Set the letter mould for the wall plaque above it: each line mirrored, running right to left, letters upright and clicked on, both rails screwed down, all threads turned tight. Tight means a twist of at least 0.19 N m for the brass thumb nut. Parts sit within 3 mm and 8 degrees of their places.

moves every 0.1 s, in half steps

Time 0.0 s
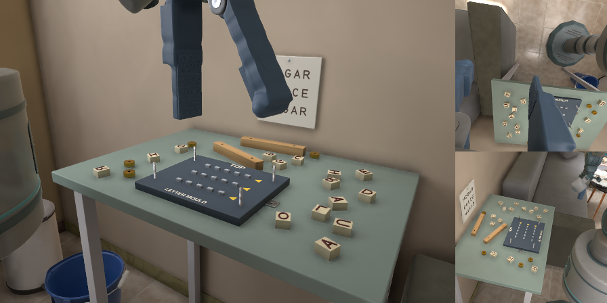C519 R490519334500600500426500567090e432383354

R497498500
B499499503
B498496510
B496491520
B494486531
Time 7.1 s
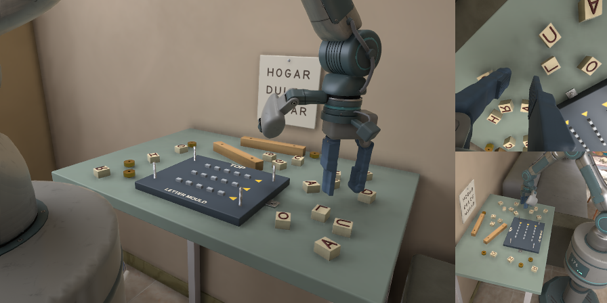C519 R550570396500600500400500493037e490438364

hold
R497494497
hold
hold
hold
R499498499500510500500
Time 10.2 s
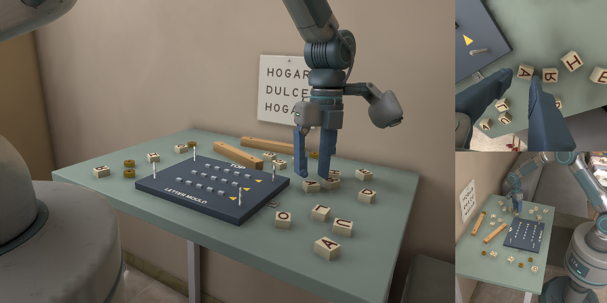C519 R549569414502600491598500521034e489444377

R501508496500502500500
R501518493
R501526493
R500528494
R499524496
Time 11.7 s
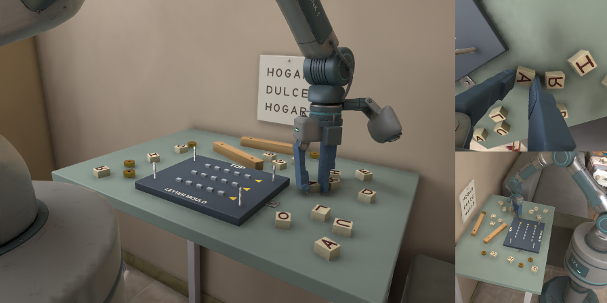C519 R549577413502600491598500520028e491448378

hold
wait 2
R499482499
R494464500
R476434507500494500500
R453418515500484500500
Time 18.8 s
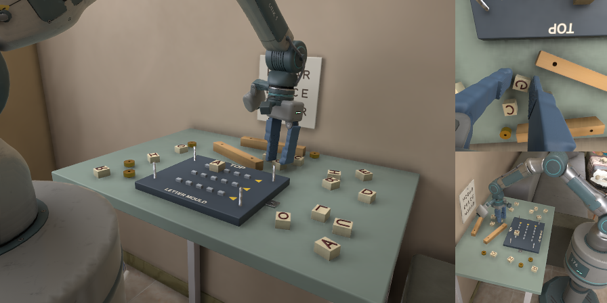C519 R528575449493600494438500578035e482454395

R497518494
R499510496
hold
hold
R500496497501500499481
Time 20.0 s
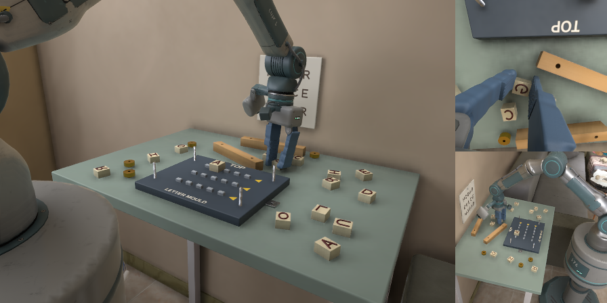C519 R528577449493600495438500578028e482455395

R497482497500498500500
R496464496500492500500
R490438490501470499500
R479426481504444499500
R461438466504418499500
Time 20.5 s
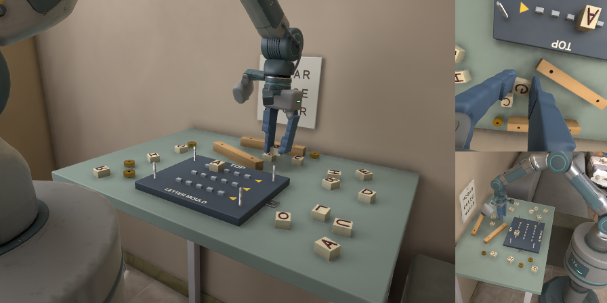C519 R525565447496600495419499558028e478448392

R444466451504400499500
R430488440501390499500
R424494434500388497500
R423496433499390499500
R426500433496390499500
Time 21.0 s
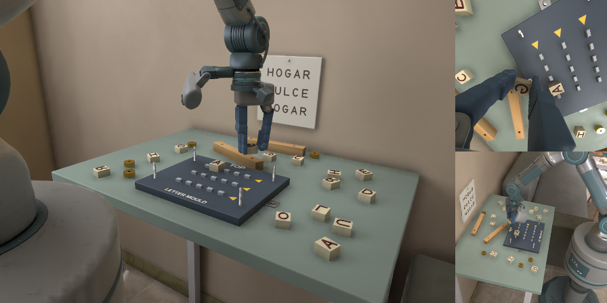C519 R508563431503600496406501467028e466432383

R437506444496392499500
R451512456496400499500
R471512473494426500500
R483508486496456499500
R494502494497480500500
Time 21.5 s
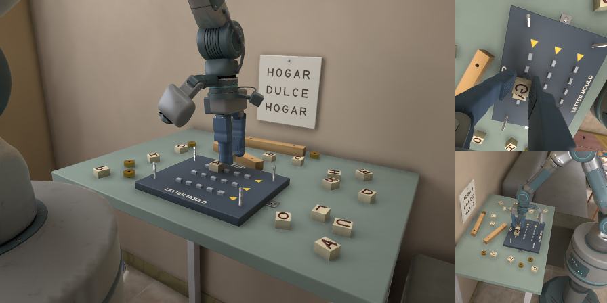C519 R499566423507600495445500416028e460427379

hold
hold
hold
R499508499500502500500
R501518499
R501522499
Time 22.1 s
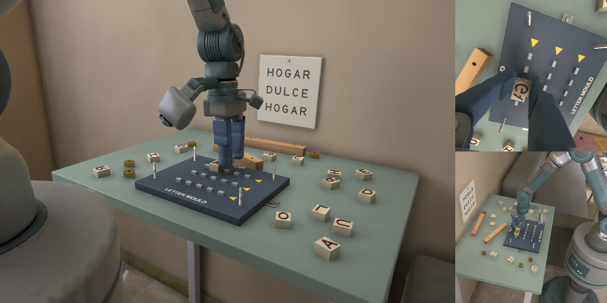C519 R499568423507600495446499416028e461428381

R501518499
R499514499500500500500
R497514497
R497520497
R499522499
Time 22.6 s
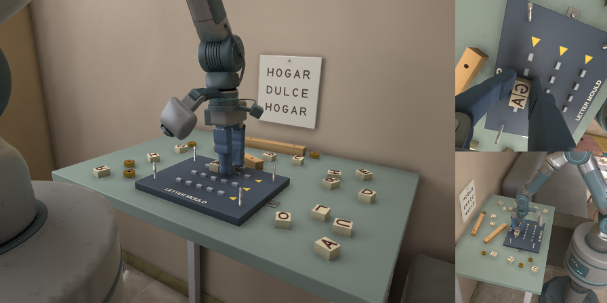C519 R499572423507600495446499416028e463430383

R500520497
R500516497
R500506497
R500496497
R500494497
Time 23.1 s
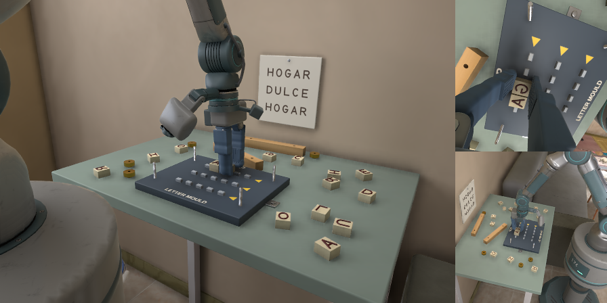C519 R499572423507600494446499416028e463430383

hold
hold
R500492497500500500510
R500492497500500500509
hold
hold
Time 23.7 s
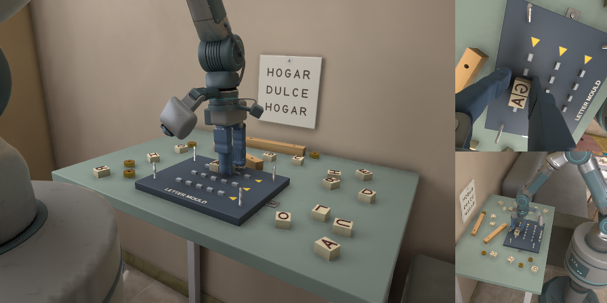C519 R499572423507600494446499416037e463430383

hold
hold
R499490499
R497476497
R492454497
R486434497
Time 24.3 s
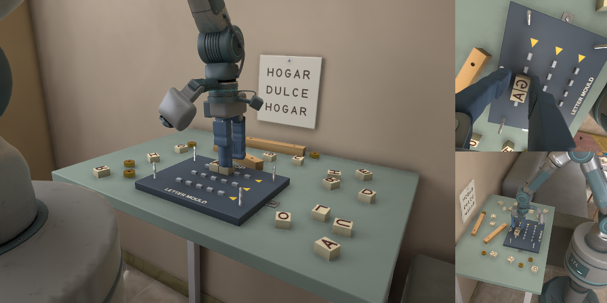C519 R499566423507600494446499416037e461428380

R463438500
R434462501501500501500
R401486502501504501500
R383496503503510503500
R371498503503516503500
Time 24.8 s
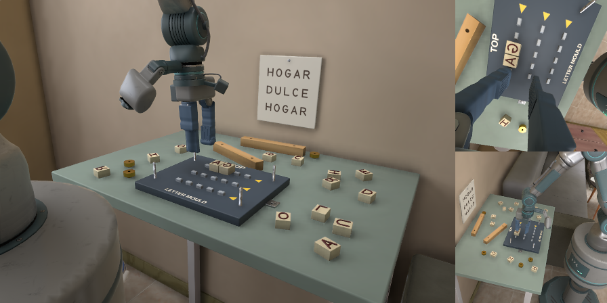C519 R478559424506600495442500418037e449420375

R368498503504520504500
R367498504506522506500
R367498504506522506500
R367500504504518507500
R366504503504512507500
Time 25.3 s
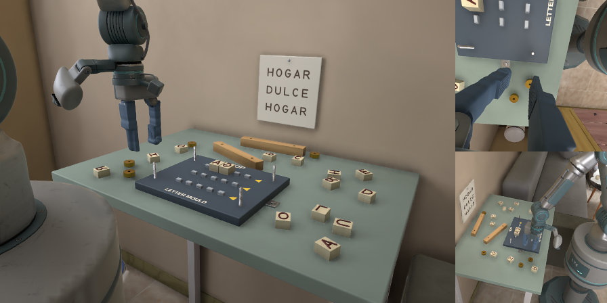C519 R445560425503600498429501430037e434417374

R374518503
R387538502501498504500
R412546502501494504500
R445538501
R475522500
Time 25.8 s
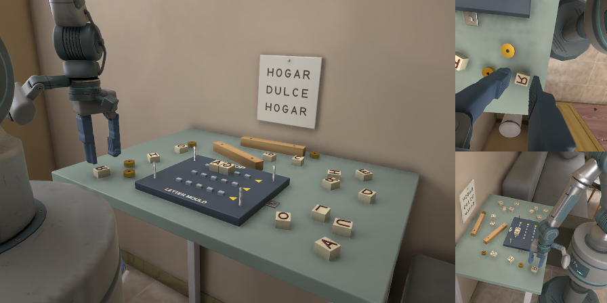C519 R423568425501600500430500429037e424420380

hold
R499502499501498501500
hold
hold
R499508501
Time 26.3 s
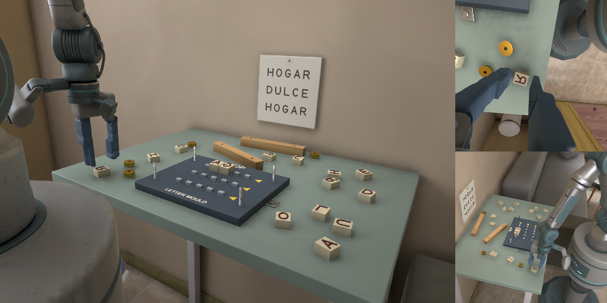C519 R423569425500600500430500428037e424420381

R501518504
R501528504
R501530501
R499526499
R499518499
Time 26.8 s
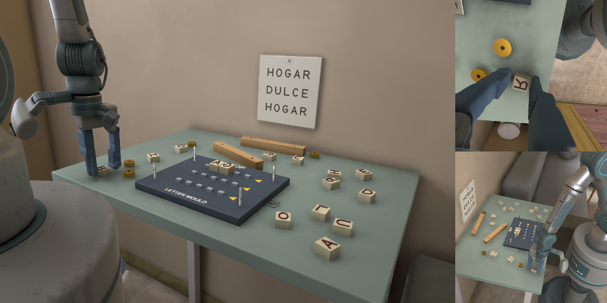C519 R423576426500600500430500428037e424424388

R501510499
R501504499
hold
hold
R500498500500500500479
hold
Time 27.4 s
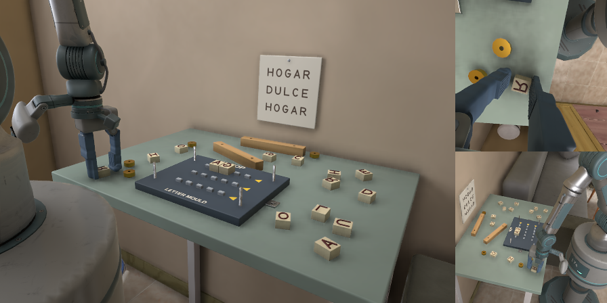C519 R423577427500600500430500428037e424426389

hold
hold
hold
hold
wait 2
R503484497500512500500
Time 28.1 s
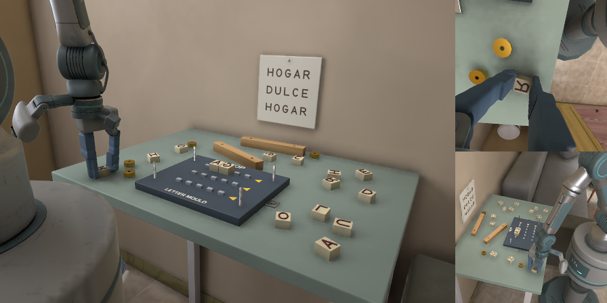C519 R423577427500600500430500428028e424426390

R510466499500526500500
R525438503500556500500
R544424508500584500500
R569438511500606500500
R589468514500614500500
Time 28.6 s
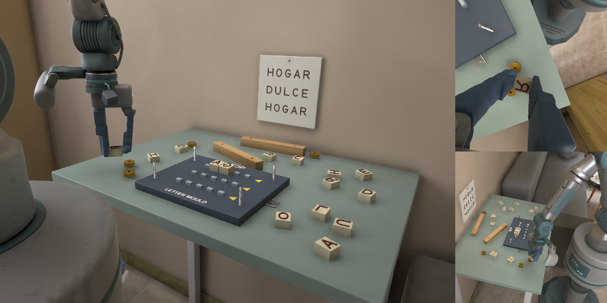C519 R434564428499600500401499486028e428419379

R603490517500618500500
R607496518500620497500
R609498517500620497500
R609498517500618497500
R610500518500616497500
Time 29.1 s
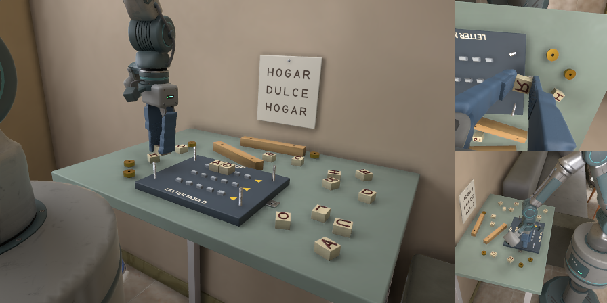C519 R461563434499600500438500579028e441422381

R607500518500616497500
R603500517500614497500
R597500514500610497500
R582506512500604497500
R561514511499594499500
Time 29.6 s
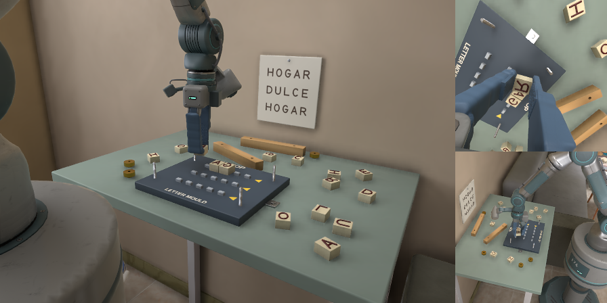C519 R485564438499600500530500595028e454427384

R535514507500568497500
R516510502500540497500
R504502499500518497500
R500500497
hold
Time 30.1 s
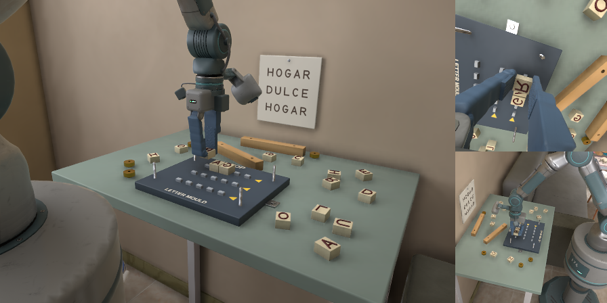C519 R488566439500600500554500584028e457430386

hold
hold
R499506499
R500516500501500499500
R500522500
R499520499501500499500
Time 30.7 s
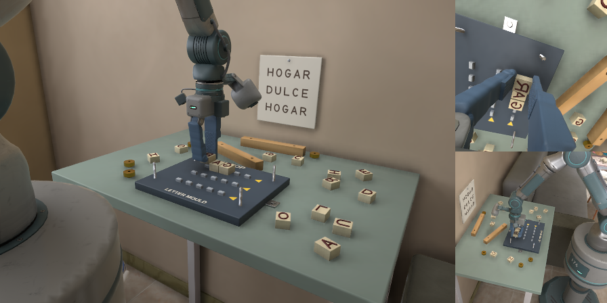C519 R488570439501600500554500584028e458431387

R497516497
R499516496
R500518497
R500522497
R497520497
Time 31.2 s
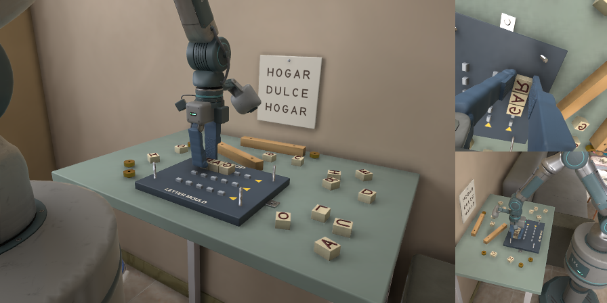C519 R488573439501600500554499584028e459433389

R497518497
R497506497
R497496497
R497494497
hold
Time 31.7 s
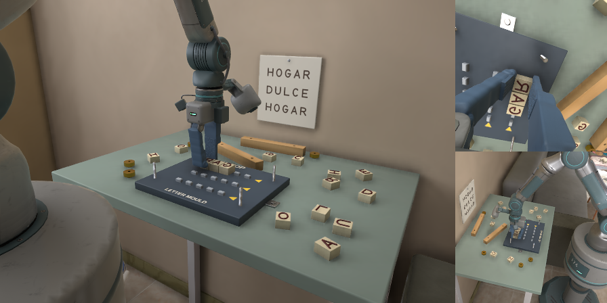C519 R488573439501600501554499584028e459433389

R497492497
hold
hold
R497496497500500500500
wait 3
R497496497500500500510
R497496497500500500509
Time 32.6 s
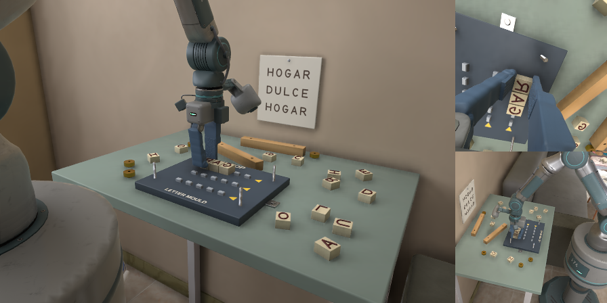C519 R488573439501600501554499584028e459433389

hold
hold
hold
hold
R497490500499504499500
R493474510496516499500
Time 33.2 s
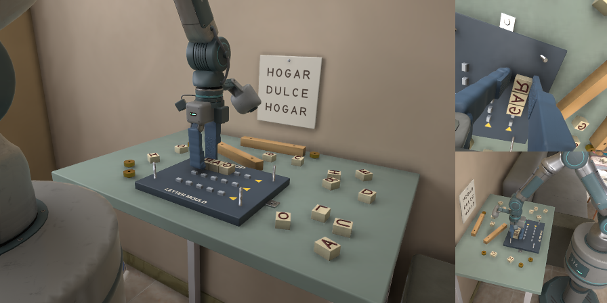C519 R488573439501600501555499584037e459433389

R484458530494530494500
R468446562493546493500
R451452590492546491497
R439472613494524494500
R437498618497500497500
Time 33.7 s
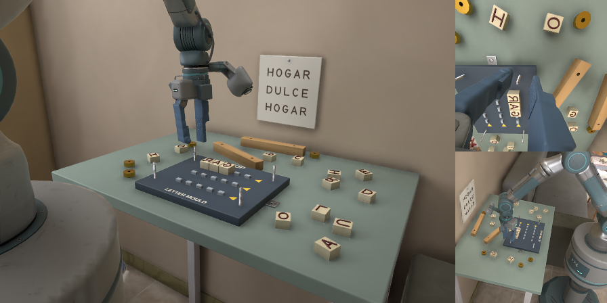C519 R479563457506600494577499564034e450434395

R439520613497486500500
R448528593499484501500
R465526559
R483516528503494500500
R494506508
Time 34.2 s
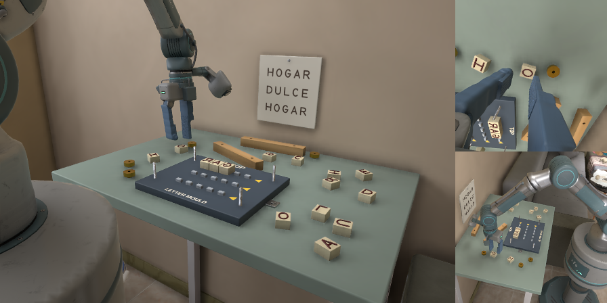C519 R469568477507599492571501570034e445446408

hold
hold
R500498497
hold
hold
R503506500
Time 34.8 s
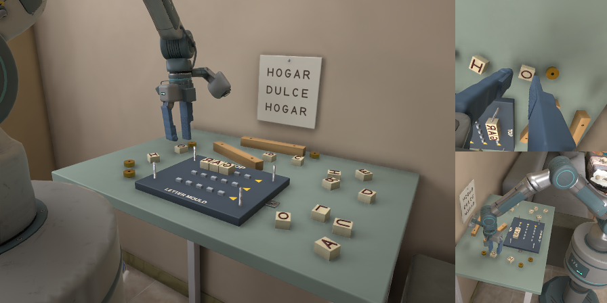C519 R469569477507600493570500571034e445446409

R507518501501502501500
R507528499
R504530496
R499524496
R499518496
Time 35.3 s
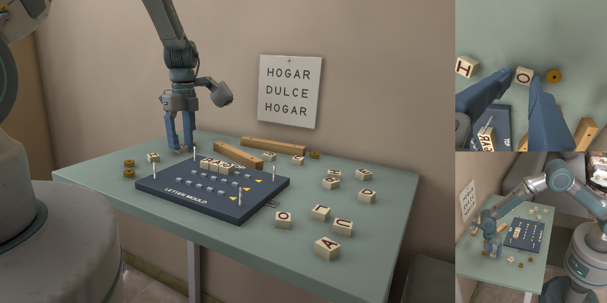C519 R470576477506600494571500570034e447450411

R497510497
R499504496
hold
R499498496500500500482
hold
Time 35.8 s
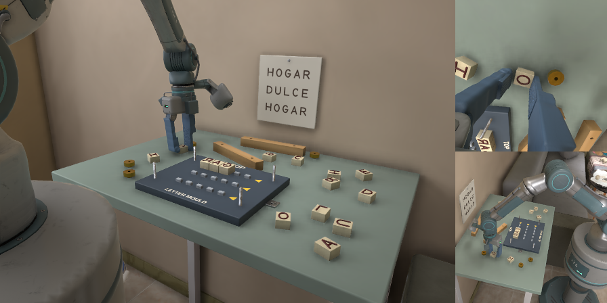C519 R470577477506600494571500570034e447451411

R499498499
hold
R499496499
hold
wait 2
R503482492
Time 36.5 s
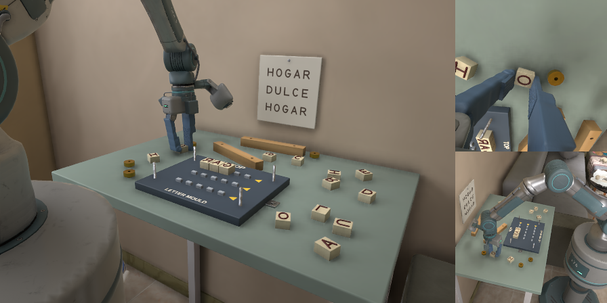C519 R470577477506600494571500570028e447451411

R512464480
R530434456501498499500
R550416431500496500500
R565424409500490500500
R573450398497484500500
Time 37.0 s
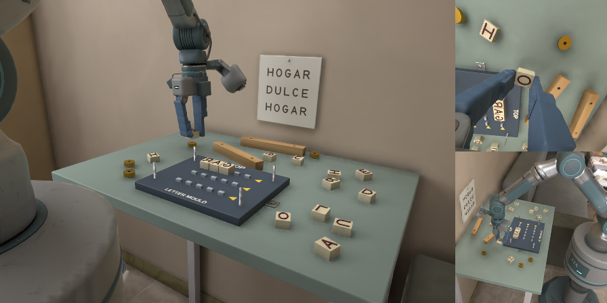C519 R481562462506600495567500574028e450438399

R576478395497478500500
R579490395499476499500
R578498393499480499500
R576500395499484499500
R569514402
